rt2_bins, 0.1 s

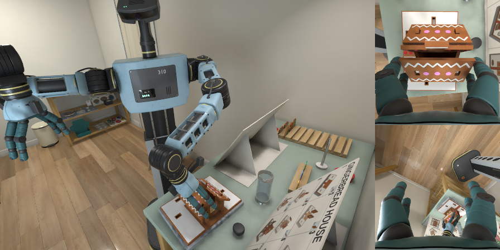R 383 -361 362, 0 0 -100, -86 50 0, 112, tips 19 -66 131, 19 66 131, -19 66 131, -19 -66 131. L 500 48 116, -15 36 -92, 93 38 0, 112, tips 19 71 128, 19 -72 128, -19 -69 129, -19 69 130. Base. Camera 919 -50 606, -87 19 -45, 25 96 -8

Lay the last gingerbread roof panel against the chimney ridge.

0 128 128 128 128 128 128 0 128 128 128 128 128 128 128 128 128 128 128 128 128 129 128 128 128 128 1 128 128 128 128 128 128 128 128 128 128 128 128 128 128 128
